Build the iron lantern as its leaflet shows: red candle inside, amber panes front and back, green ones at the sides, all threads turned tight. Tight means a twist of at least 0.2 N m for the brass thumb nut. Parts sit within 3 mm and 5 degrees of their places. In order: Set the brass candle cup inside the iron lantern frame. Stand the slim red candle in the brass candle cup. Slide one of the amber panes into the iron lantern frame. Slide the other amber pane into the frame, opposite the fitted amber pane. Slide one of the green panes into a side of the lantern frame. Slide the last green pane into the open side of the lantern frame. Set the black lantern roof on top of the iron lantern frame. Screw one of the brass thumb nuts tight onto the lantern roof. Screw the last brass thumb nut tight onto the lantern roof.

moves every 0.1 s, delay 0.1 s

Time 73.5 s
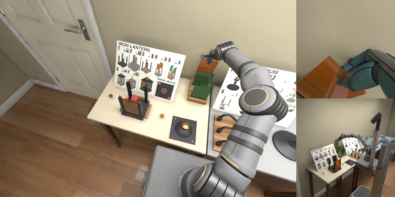C556 R590635406503599510530490595000t512535604i521545605m506546605e579581298 E516556

R499426499500501500500
R497425499
R493426497
R484429494
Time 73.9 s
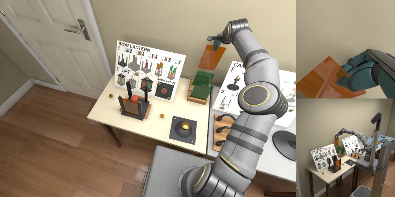C556 R590611406503599510530490595000t512535604i521545605m506546605e576576298 E516556

R474433491
R462441487
R452449483e482478491
R444459480e486473483
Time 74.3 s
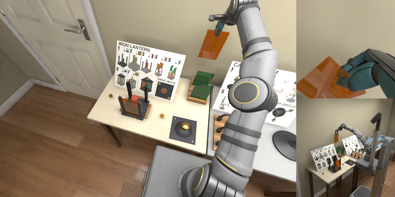C556 R581590403503599510530490595000t512535604i521545605m506546605e568573299 E516556

R439468478e487472479
R435477477e485472478
R433484476e483475479
R432490475e482478480
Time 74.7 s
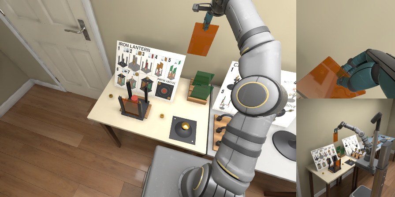C556 R561580396503599510531489595000t512535604i521545605m506546605e563564293 E516556

R432495475
R432499475500501500500
R431503476
R431507476
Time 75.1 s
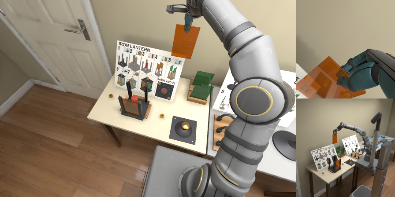C556 R539579388504599510531489594000t512535604i521545605m506546605e557558287 E516556

R432510476
R433514476
R434517476
R435521477e480503505
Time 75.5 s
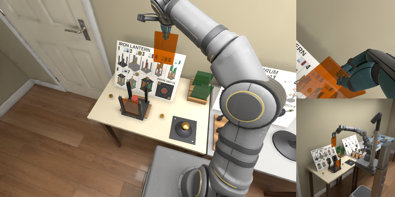C556 R516582381504599510531489594000t512535604i521545605m506546605e550555284 E516556

R436524478
R439530479t505531483m498484490
R443535480
R457537484
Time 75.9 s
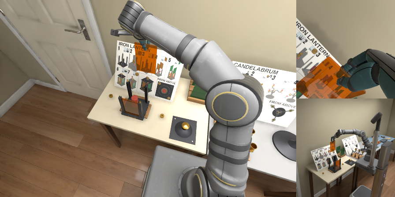C556 R495591373504599510531489594000t512535604i521545605m506546605e543556286 E516556

R471534489
R485523494
hold
R499503499
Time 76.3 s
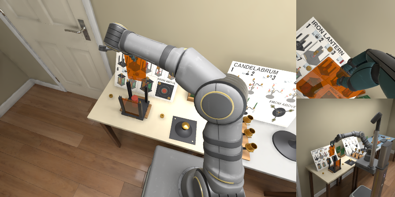C556 R485601370504599510531489594000t512535604i521545605m506546605e538558288 E516556

hold
hold
hold
hold
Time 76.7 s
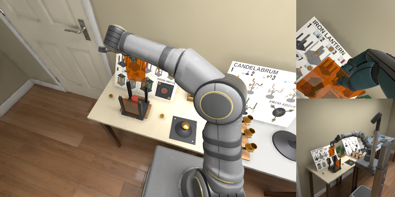C556 R485602370504599510531489594000t512535604i521545605m506546605e538558289 E516556

hold
R503498500
hold
hold
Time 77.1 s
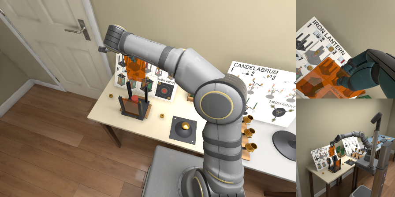C556 R485602370504599510531489594000t512535604i521545605m506546605e538558289 E516556

hold
hold
R501502499500502500500
R501505498501504500500
R501508498
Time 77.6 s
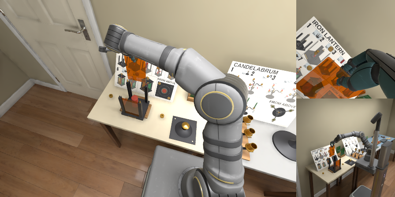C556 R485602370504599510532489594000t512535604i521545605m506546605e538558288 E516556

R502510499500503500500
R502510500
R502510500
R501507500
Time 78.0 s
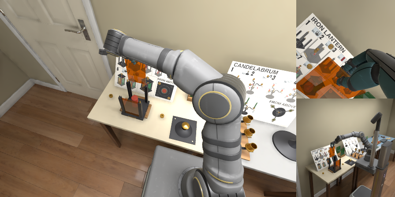C556 R485605369504599510535489593000t512535604i521545605m506546605e537559289 E516556

hold
hold
hold
hold
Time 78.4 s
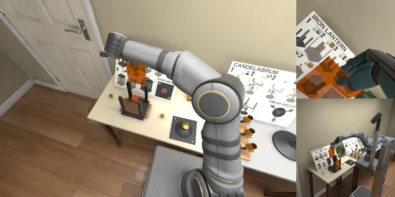C556 R485607369504599510535489593000t512535604i521545605m506546605e537559289 E516556

R501500500
hold
R501502500
R501504500
R501506500
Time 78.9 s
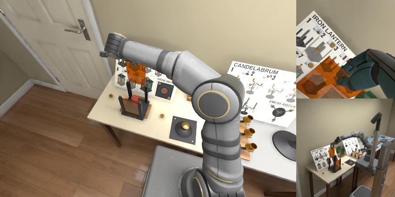C556 R485608370504599510535489593000t512535604i521545605m506546605e537559289 E516556

R501506500
Rt506531482m498483489
hold
hold
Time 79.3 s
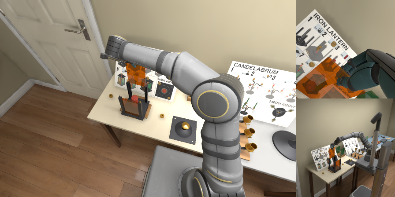C556 R485610370504599510535489593000t512535604i521545605m506546605e537559290 E516556

hold
R502511499501499501500
R503525499e504503504
R503542499e504506508
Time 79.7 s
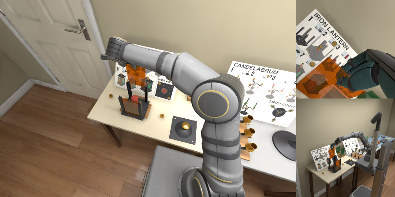C556 R485612369504599511535489593000t512535604i521545605m505546605e537559290 E516556

R502553500500499500500
R501559499
R501562499
R501558499
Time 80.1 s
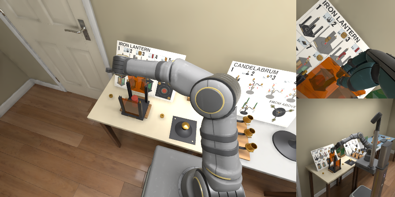C556 R485629369504599511534488593000t512535604i521545605m505546605e538562293 E516556

R502552500
R502541500
R502529500
R501517499
